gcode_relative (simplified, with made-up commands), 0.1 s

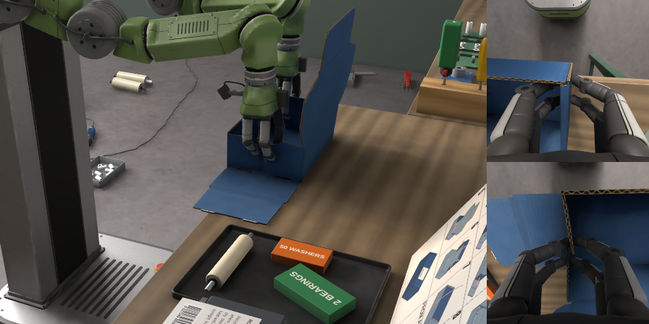R 526 -99 802, 8 0 -100, 1 100 0, 1, tips 18 -2 141, 18 15 144, -18 8 143, -18 -10 144. L 483 129 792, 0 -9 -100, 1 100 -9, 4, tips 19 10 144, 18 -10 144, -18 -10 144, -18 10 144. Base. Camera 933 -1232 1409, -33 82 -46, 93 38 1

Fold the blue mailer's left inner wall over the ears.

T1 G91 G1 X0.6 Y-0.5 Z1.6 A0.0 B0.0 C0.0 S11.4
T1 M100 (thumb) 0.0 -8.2 2.3
T1 M100 (index) 0.0 4.1 1.0
T1 M100 (middle) 0.0 5.9 1.0
T1 M100 (ring) 0.0 -6.4 1.1
T2 G91 G1 X0.9 Y0.4 Z0.1 A-1.5 B-0.1 C0.1 S0.0
T2 M100 (ring) 0.0 1.4 0.9
